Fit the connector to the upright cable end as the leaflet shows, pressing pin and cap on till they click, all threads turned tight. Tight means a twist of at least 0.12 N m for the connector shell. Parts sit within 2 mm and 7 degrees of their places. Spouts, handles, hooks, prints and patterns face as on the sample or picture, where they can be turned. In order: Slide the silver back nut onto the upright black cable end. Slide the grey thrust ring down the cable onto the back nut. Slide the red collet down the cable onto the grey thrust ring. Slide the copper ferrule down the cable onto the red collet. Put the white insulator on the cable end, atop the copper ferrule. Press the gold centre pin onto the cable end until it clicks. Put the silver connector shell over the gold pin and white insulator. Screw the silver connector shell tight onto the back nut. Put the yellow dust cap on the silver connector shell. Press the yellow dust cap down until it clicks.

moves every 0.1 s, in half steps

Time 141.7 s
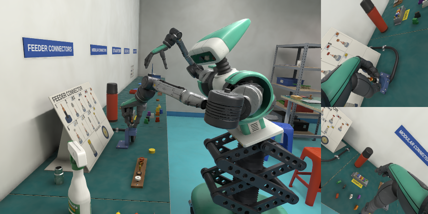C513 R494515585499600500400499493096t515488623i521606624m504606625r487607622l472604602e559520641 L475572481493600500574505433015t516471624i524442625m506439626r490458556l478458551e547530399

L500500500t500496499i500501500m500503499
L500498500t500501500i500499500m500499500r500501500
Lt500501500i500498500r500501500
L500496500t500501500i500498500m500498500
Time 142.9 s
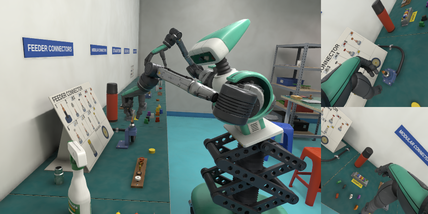C513 R493515585499600500400499493096t515488623i521606624m504606625r487607622l472604602e559520641 L477559470494600500580505441030t516476625i524431625m506431625r490460562l479461557e555526394

L529504384501478496500r500500502l500500502
L527508383501476496500r500500502
L528508386501476496500r500500502
L526506385500478497500r500500502
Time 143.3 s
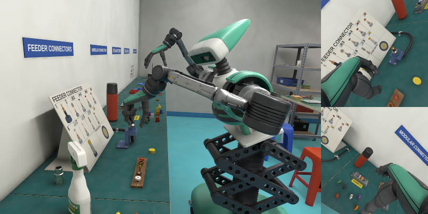C513 R493515585499600500400499493096t515488623i521606624m504606625r487607622l472604602e559520641 L483560446496600500589504455030t516476625i524431625m506431625r490460565l479461559e574529388

L528510386500478497500
L525526394501478496500
L522542407501478496500
L515564429500480497500
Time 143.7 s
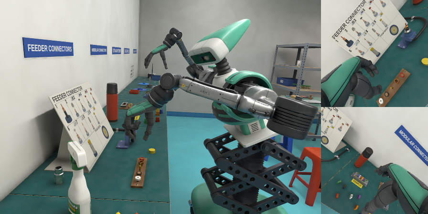C513 R494515585499600500400499493096t515488623i521606624m504606625r487607622l472604602e559520641 L488565425498600500595502470030t516476625i524431625m506431625r490460566l479461559e588531387

L512576451500482497500
L506582472500486497500
L504578485498490499500
L502562494498494499500
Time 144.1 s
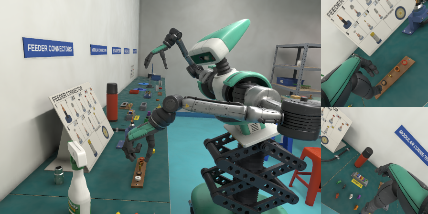C513 R493515585499600500400499493096t515488623i521606624m504606625r487607622l472604602e559520641 L490581417500600500598500480030t516476625i524431625m506431625r490460566l479461559e593531387

L501542498
L500520500
L500508500
hold
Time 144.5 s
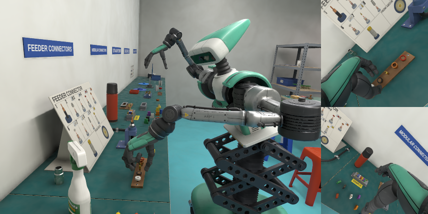C513 R493515585499600500400499493096t515488623i521606624m504606625r487607622l472604602e559520641 L490587417501600500598499481030t516476625i524431625m506431625r490460566l479461559e593532387

hold
hold
hold
L502498501
L500500503
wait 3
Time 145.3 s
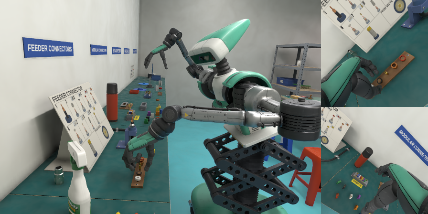C513 R493515585499600500400499493096t515488623i521606624m504606625r487607622l472604602e559520641 L490587417501600500598499481030t516476625i524431625m506431625r490460566l479461559e593532387

L500508500
L500518500
L500524500
L498520499
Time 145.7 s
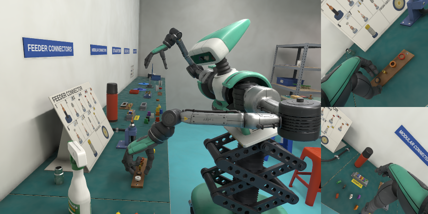C513 R493515585499600500400499493096t515488623i521606624m504606625r487607622l472604602e559520641 L490590417501600500598499481030t516476625i524431625m506431625r490460566l479461559e592532387

L501512498
hold
L500500500
L500500500i499500500
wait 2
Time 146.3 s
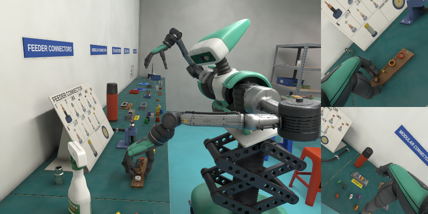C513 R494515585499600500400499493096t515488623i521606624m504606625r487607622l472604602e559520641 L490592417500600500598499481030t516476625i524432625m506431625r490460566l479461559e592532387

Lt499494500i500504500m500504500
hold
Li500504500m500504500
Lt500495500i500505500m500504500
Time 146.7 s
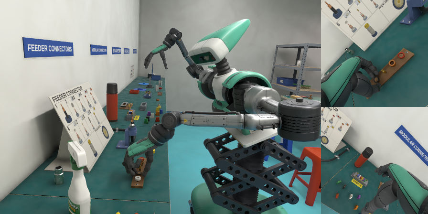C513 R493515585499600500400499493096t515488623i521606624m504606625r487607622l472604602e559520641 L490592417500600500598500481020t515470625i524435625m506435625r490460566l479461559e592532387

Lt500496500m500504500
Lt500495500i500505500m500504500
Lt500495500i500505500m500504500
Lt500500499i500505500m500504500
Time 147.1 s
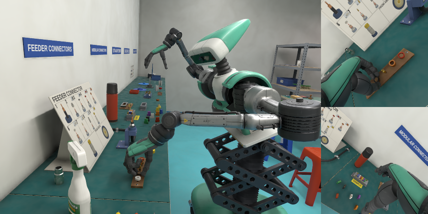C513 R494515585499600500400499493096t515488623i521606624m504606625r487607622l472604602e559520641 L490592417500600500598500481013t515467625i524440626m506439625r490460566l479461559e592532387

Lt500497499i500501500m500501500
Lt501492498i499502499m500501499r500500499l500500499
Lt501490498m500501499r500500497l501500497
Li499503499m500503499
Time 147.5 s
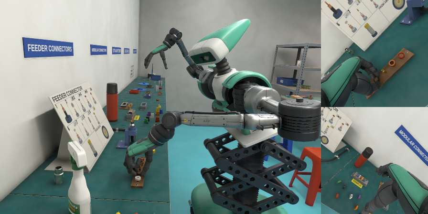C513 R494515585499600500400499493096t515488623i521606624m504606625r487607622l472604602e559520641 L490592417500600500598499481011t515466625i524440626m506439625r490460564l479461558e592532387

L500494500r500500497
L500482500i499504499r500500497l500500498
L497464508t500493498l500499498
L494446521
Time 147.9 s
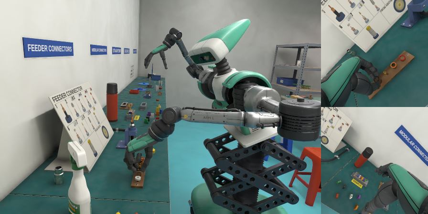C513 R493515585499600500400499493096t515488623i521606624m504606625r487607622l472604602e559520641 L490589417501600500598499481011t515466625i523439626m506439626r490460561l479461555e592532387

L492438541r500499498l500499498
L486440562499500502500
L482444581
L478448593m500504498r500499499l500499499
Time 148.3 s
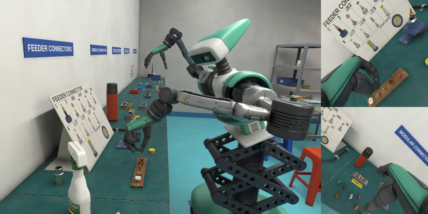C513 R494515585499600500400499493096t515488623i521606624m504606625r487607622l472604602e559520641 L486575432500600499598500481011t515465625i523439626m506439626r490459559l479460553e586531387

R500500500498500499500 L476450599
L476452602
L478452603e411492516
L478452603e406486525
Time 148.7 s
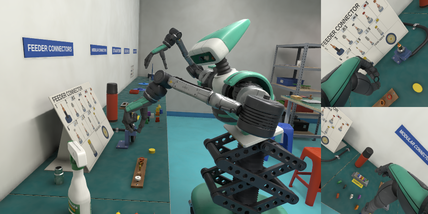C513 R493515585500600499400500493096t515488623i521606624m504606625r487607622l472604602e559520641 L482566452500600500598500480011t515466625i523439626m507440625r490458559l478459553e568531389

L479456599e405486534
L478464596502498501500e412486537
L479478592
L481490586500500503500
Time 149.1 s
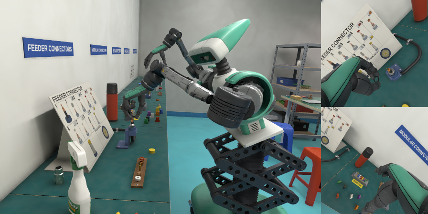C513 R493515585499600499400499493096t515488623i521606624m504606625r487607622l472604602e559520641 L477560472500600500598500481011t515466625i523439626m507440625r490458559l478459553e550528397

L486502569
L490506547
L492506527500500500500
hold
